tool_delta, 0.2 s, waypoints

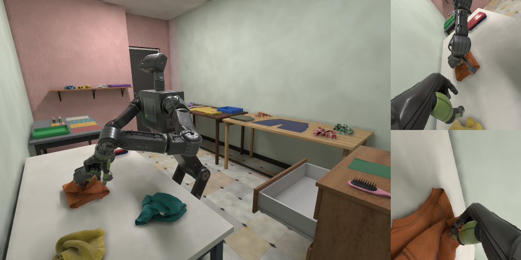R -592 531 874, -41 78 47, -75 1 -66, 0, tips 18 39 125, 16 53 126, 6 45 63, -10 43 56, -22 42 51. L -387 393 686, -8 100 -6, 79 2 -61, 18, tips 14 -24 124, 15 -69 125, 6 -43 75, -10 -41 66, -21 -39 60. Base. Camera 1370, -1 27 96, 100 2 0

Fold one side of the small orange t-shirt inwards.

R510499496t503540477i509460475m500500500r500500500l500500500 L500500500500500500501t500500500i500500500m500500500r500500500l500500500 B500500500
